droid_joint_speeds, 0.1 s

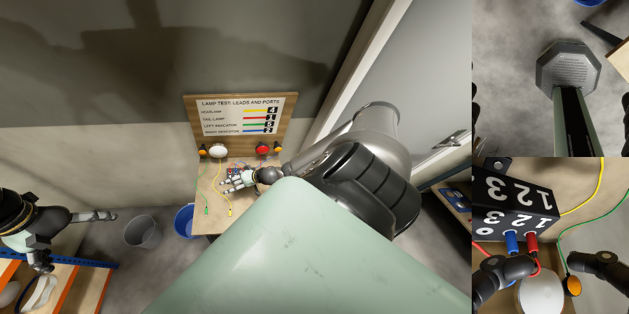R joints 15 82 -80 121 21 -28 -7, 407 -346 929, 68 15 -72, -1 98 19, 26, tips 0 -22 129, 23 102 129, 0 21 131, -23 99 133. L joints 119 39 -114 121 -74 16 -100, 451 179 1184, 0 0 -100, 0 -100 0, 126, tips 0 76 145, 23 -74 147, 0 -74 147, -23 -74 147. Torso joints 914. Base. Head -43 52. Camera 109 -53 1634, 45 -43 -79, -69 -73 0

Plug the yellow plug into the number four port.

[0.35, 0.03, 0.28, 0.28, -1.43, -0.41, 1.22, 0.80, 0.000, 0.000, 0.000, 0.000, 0.000, 0.000, 0.000, 0.000, 0.000, 0.000, 0.014, -0.012, 0.00, 0.00, 0.00, 0.00, 0.00, 0.00, 0.00, 0.00, 0.000, 0.000, 0.000, 0.000, 0.000, 0.000, 0.000, 0.000, 0.000, 0.000, 0.000, 0.000, 0.000, 0.000, 0.000, 0.00, 0.00, 0.00]
